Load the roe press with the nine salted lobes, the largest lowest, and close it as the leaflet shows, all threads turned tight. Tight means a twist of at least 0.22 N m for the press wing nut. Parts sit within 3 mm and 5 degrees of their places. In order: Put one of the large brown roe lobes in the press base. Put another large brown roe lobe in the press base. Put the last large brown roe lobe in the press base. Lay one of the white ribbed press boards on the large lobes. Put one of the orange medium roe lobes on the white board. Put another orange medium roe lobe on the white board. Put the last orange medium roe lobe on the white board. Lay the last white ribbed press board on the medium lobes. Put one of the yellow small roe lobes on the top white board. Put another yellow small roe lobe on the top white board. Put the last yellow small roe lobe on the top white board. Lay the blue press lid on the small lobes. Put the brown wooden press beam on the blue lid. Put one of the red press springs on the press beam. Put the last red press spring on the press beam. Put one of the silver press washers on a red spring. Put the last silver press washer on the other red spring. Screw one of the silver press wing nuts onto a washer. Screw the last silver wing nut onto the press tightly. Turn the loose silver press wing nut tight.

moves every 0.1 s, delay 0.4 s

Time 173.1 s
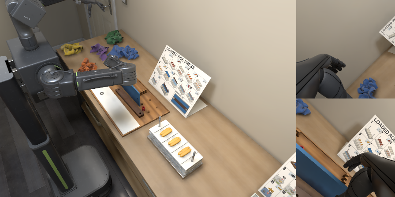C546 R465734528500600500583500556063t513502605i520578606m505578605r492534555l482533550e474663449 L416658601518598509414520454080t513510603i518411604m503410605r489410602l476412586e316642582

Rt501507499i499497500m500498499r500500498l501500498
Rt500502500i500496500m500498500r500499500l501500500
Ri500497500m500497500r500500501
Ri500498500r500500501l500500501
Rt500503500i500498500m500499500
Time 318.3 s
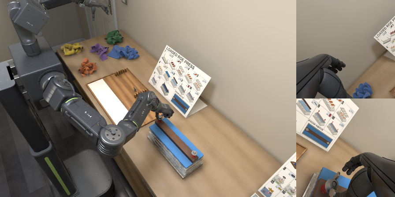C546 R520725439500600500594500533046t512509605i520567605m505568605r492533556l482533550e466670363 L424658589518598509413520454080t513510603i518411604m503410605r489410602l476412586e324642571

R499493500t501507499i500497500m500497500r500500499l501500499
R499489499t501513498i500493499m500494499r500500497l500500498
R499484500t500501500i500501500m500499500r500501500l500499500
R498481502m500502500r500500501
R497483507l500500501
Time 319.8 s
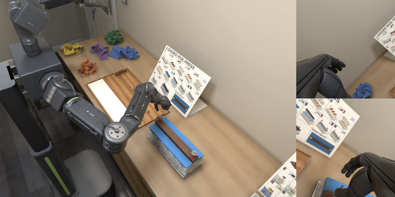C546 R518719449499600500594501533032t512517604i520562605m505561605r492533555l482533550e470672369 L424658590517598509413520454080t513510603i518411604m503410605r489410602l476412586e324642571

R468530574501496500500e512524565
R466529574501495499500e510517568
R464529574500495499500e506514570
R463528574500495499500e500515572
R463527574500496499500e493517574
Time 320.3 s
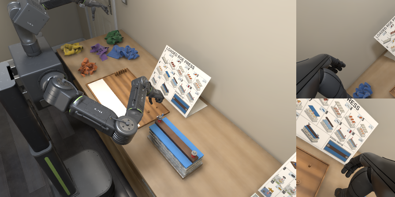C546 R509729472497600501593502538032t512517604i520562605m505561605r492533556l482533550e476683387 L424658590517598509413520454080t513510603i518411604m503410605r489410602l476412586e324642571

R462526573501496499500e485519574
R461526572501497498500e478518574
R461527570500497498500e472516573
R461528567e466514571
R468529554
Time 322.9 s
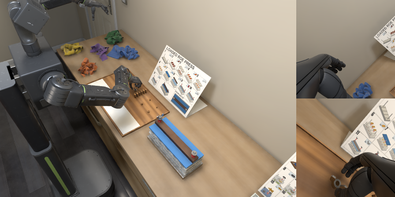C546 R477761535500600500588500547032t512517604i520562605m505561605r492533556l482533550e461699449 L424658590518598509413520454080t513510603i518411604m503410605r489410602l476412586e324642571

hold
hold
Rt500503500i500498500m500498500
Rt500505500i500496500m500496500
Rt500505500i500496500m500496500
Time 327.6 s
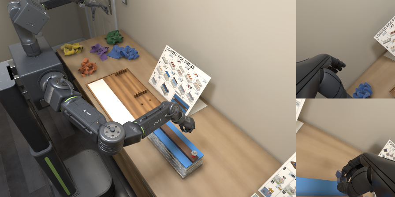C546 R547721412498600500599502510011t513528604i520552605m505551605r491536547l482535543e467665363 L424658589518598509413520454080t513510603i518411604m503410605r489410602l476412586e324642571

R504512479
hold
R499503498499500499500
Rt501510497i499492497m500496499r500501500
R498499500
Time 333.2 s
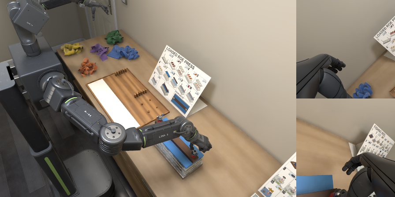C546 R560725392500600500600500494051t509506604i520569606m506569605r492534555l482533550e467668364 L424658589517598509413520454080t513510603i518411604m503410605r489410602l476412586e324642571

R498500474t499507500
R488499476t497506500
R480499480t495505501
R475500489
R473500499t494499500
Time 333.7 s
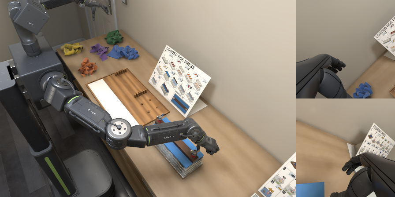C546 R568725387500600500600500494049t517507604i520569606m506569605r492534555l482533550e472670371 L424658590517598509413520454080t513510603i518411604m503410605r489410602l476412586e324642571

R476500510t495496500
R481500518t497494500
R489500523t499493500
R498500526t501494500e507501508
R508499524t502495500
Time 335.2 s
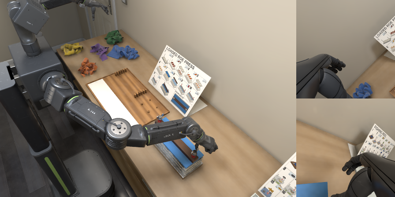C546 R567725390500600500600500494052t516504604i520569606m506569605r492534555l482533550e472670371 L424658590518598509413520454080t513510603i518411604m503410605r489410602l476412586e324642571

R473500497t493500500
R474500508t494497500
R479500516t496495500
R488500523t499493500
R497500526t501493500
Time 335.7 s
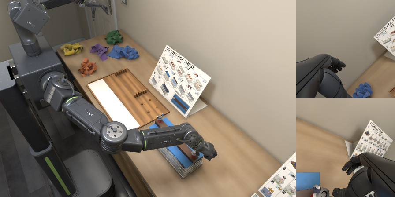C546 R563725382500600500600500494041t515516605i520569606m506569605r492534555l482533550e468668365 L424658589517598509413520454080t513510603i518411604m503410605r489410602l476412586e324642571

R507499524t502494500
R514499520t504495500
R520499511t505497500
R523499503t506500500
R523499493t505503500
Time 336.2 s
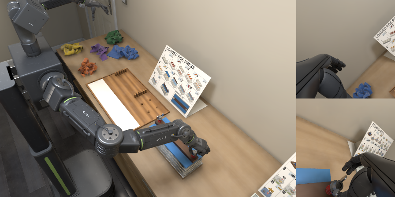C546 R557726388500600500600500494046t508510604i520569606m506569605r492534555l482533550e465666361 L424658589517598509413520454080t513510603i518411604m503410605r489410602l476412586e324642571

R519499485t504505500
R509499479t502507500
R500500477t500508500
R496500481t498508500
Rt497506500
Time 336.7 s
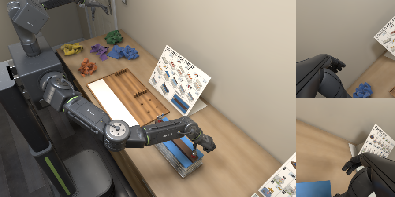C546 R565726391500600500600500494053t514503604i520569606m506569605r492534555l482533550e471670369 L424658590518598509413520454080t513510603i518411604m503410605r489410602l476412586e324642571

Rt495504500
Rt494502500
Rt494500500
Rt494499500
Rt495497500
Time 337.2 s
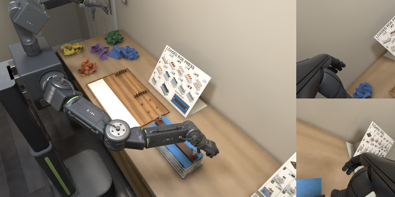C546 R567725385500600500600500494044t518512604i520569606m506569605r492534555l482533550e471670370 L424658589518598509413520454080t513510603i518411604m503410605r489410602l476412586e324642571

hold
R498499499t496496500
Rt497496500
Rt497496500
Rt498496500
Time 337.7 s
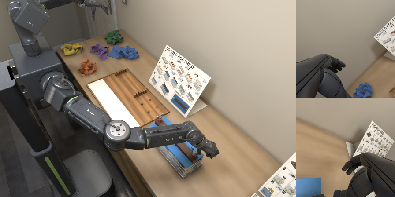C546 R567726385500600500600500494043t512513604i520569606m506569605r492534555l482533550e471670369 L424658590517598509413520454080t513510603i518411604m503410605r489410602l476412586e324642571

Rt498496500
Rt499496500
Rt499496500
Rt499496500
R498494500t501503500i500496500m500496500
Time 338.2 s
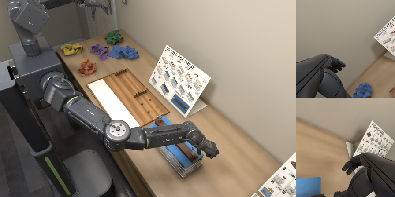C546 R567726384500600500600500494045t511511604i520569606m506569605r492534555l482533550e470670369 L424658589517598509413520454080t513510603i518411604m503410605r489410602l476412586e324642571

R498481500t501510500i500490500m500490500
R498465500500500500500t501503500i500499500m500499500
R497449500499501501500t501509499i499496499m500497499r500500499l501500499
R494438501498503503500t501501500i500497500m500499500r500500501l501500500
R487430501495507508500t500504500i500495500m500495500r500500501
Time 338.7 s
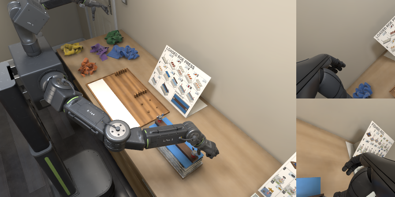C546 R567725384500600500600500494043t511511605i520567606m506567605r492534555l482533550e470670369 L424658589517598509413520454080t513510603i518411604m503410605r489410602l476412586e324642571

R481434502494510511500t500502500i500496500m500496500l500500501
R478453503494513511500t500504500m500499500r500500499e505484505
R478474503495515509500t501511498i500495499m500496499r500500498l500500499
R479488505496515507500t500501500i500499500m500499500r500500499l500499500e502486501 Le501499500
R480501504499514504500t500497500m500499500l500500501e497483495 Le500499500
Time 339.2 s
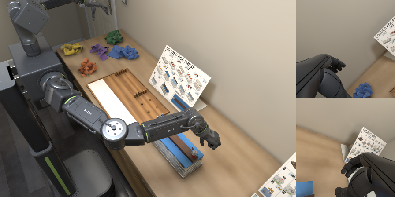C546 R564704384496600497599504490028t512519605i520560605m506560605r492534556l482533550e470664367 L424658589517598509413520454080t513510603i518411604m503410605r489410602l476412586e324642571

R484524504507512495500r500500501l500500501e485489480
R487547503514509486500
R492563503516505483500
R495564503515501485500
R498554502510499490500
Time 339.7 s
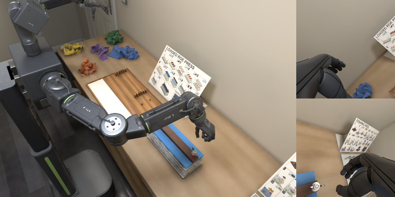C546 R556695386485599494595513471022t513522604i520557605m506558605r492534555l482533550e471658367 L424658589517598509413520454080t513510603i518411604m503410605r489410602l476412586e324642571

R499542502
R499531501
R499523501501500499500
R499514500
hold
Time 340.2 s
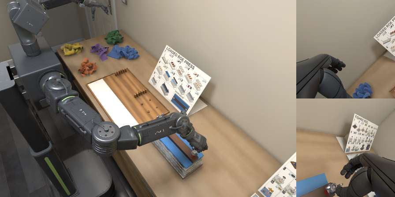C546 R555717388503599511594501467024t513521604i520557605m506558605r492534556l482533550e463659359 L424658589518598509413520454080t513510603i518411604m503410605r489410602l476412586e324642571

hold
hold
hold
hold
hold
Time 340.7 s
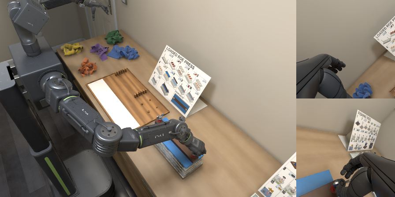C546 R555725388504599513594500467024t513521604i520557605m506558605r492534556l482533550e464661360 L424658589517598509413520454080t513510603i518411604m503410605r489410602l476412586e324642571

R498499500
hold
R498499501
hold
hold
R498499500
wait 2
R499499499501506499500
R499499499503513499500
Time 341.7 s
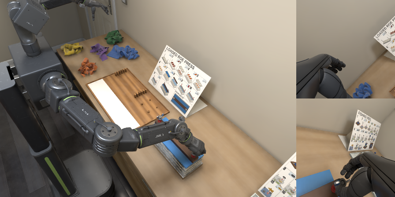C546 R555725388504599513594500467024t513521604i520557605m506558605r492534556l482533550e464661360 L424658589517598509413520454080t513510603i518411604m503410605r489410602l476412586e324642571

R499499499504520498500
R499499499504523498500
R499499500503525498500
R498499500503525498500
R498499500503525497500
R498499499502525497500m499499500
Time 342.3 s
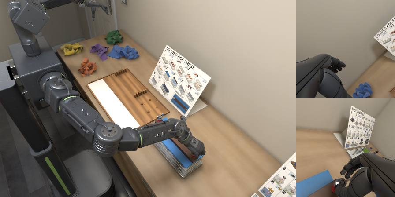C546 R555725388507599515589500454024t513521604i520557605m506558605r492534556l482533550e464662360 L424658589517598509413520454080t513510603i518411604m503410605r489410602l476412586e324642571

R498499499502525498500
R498499500501525498500e511502514
R498499500501525498500m500498500
R498499500501525498500
R498499500500525499500
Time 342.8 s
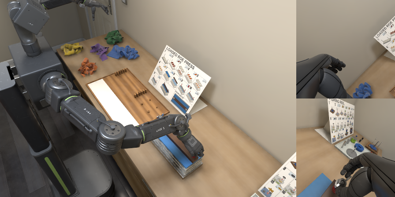C546 R555725388516598515568500427025t512520604i520557605m505559605r492534556l482533550e466663362 L424658589517598509413520454080t513510603i518411604m503410605r489410602l476412586e324642571

R498499500500525499500
R498499500500519499500
R498499500500512500500m499498500
hold
hold
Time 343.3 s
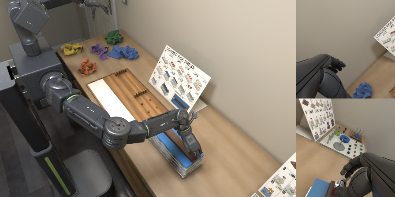C546 R555725388522597510540500408025t512520604i520557605m506558606r492534556l482533550e471664368 L424658589517598509413520454080t513510603i518411604m503410605r489410602l476412586e324642571

Rm500498499
Rm500498499
R499500501500502500500e502497504
R499501501500508500500e507489511
R499500501500515500500e513481520
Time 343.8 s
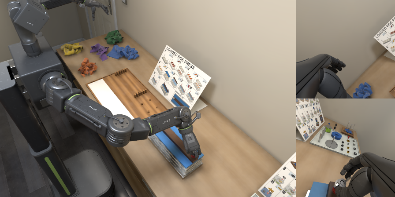C546 R555725388524597507526500404024t513520604i520557605m505558606r492534556l482533550e473665372 L424658589517598509413520454080t513510603i518411604m503410605r489410602l476412586e324642571

R499499500500519500500e518478527
R499498500500522500500e518478531
R499497499500522501500e517480533
R498497499499522501500e516484537 Le500499500
R498497499499522502500e515488539 Le501498500
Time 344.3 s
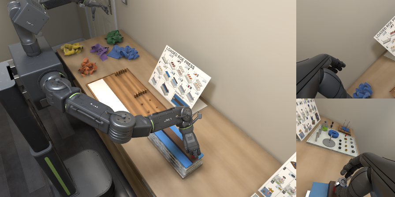C546 R555726388524597505518500402024t513520604i520557605m505558605r492534556l482533550e475663374 L424658589517598509413520454080t513510603i518411604m503410605r489410602l476412586e324642571

R498497499500522502500e513493542
R498497499500522502500e513497545
R499497500500520502500e511501544
R499496501500514501500m500499499
Rt500501500
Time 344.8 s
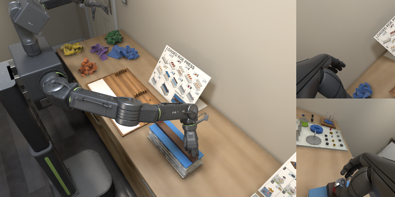C546 R555726387523597497488500401024t513520604i520557605m505557605r492534556l482533550e481655386 L424658589517598509413520454080t513510603i518411604m503410605r489410602l476412586e324642571

hold
hold
hold
R498499500500493499500
R498499500499485498500t501501500
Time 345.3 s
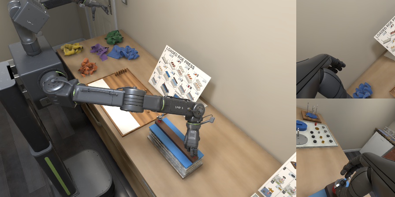C546 R555725387520598493467500405024t512520604i520557605m505558605r492534556l482533550e484654400 L424658590517598509413520454080t513510603i518411604m503410605r489410602l476412586e324641571

R498499499499478498500e492486470
R498499499500477498500
R498499500501483498500e493496475
Rm500501501
R499500500500496499500
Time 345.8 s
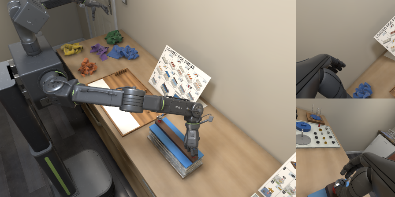C546 R555725388521598494476500403024t513521604i520557605m505557605r492534556l482533550e484653398 L424658590517598509413520454080t513510603i518411604m503410605r489410602l476412586e324641571

hold
hold
hold
R498485499e498499493
R499472500500498501500e496495489
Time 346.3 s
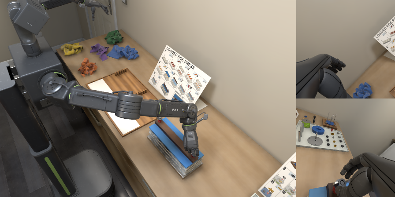C546 R555725388524597499494500400023t513521604i520557605m505557605r492534556l482533550e482650389 L424658589518598509413520454080t513510603i518411604m503410605r489410602l476412586e324642571

R504469501499489504500e496493490
R510477503498479507500e498493497
R517487506499470511500e500502501
R521494507501466513500
R522499507504464514500
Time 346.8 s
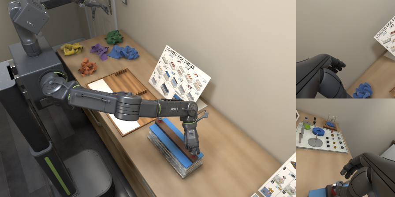C546 R555720388523597499495500400023t513521604i520557605m505557605r492534556l482533550e481649387 L424658589517598509413520454080t513510603i518411604m503410605r489410602l476412586e324642571

R521501506505463513500
R518502505506462510500
R515502504506462508500
R512501503507461505500
R510501503507461503500
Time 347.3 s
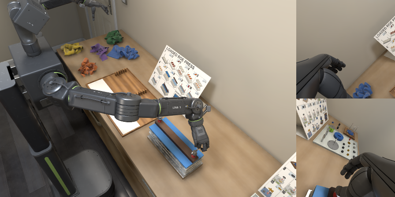C546 R562716390506600506535503406023t513521604i520557605m505557605r492534556l482533550e481650387 L424658590517598509413520454080t513510603i518411604m503410605r489410602l476412586e324642571

R508500502507461500500
R506500501507461497500
R504499501507461495500
R502499500506461493500
R499498500505461491500
